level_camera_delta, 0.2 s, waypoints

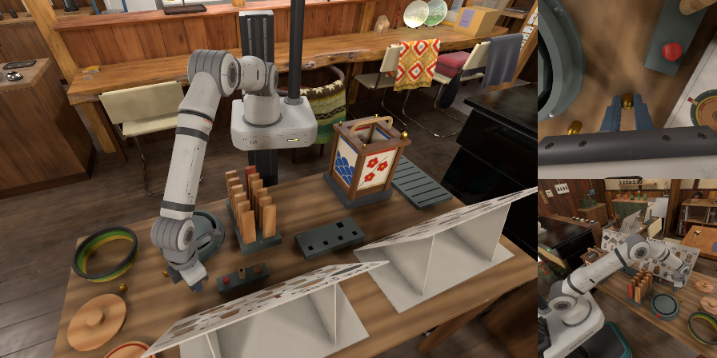R -211 675 338, 0 100 -1, 67 -1 -74, 17. Base. Camera 693, -1 67 74, 100 2 0

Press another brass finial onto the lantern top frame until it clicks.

R504421502500499500483 B500500500
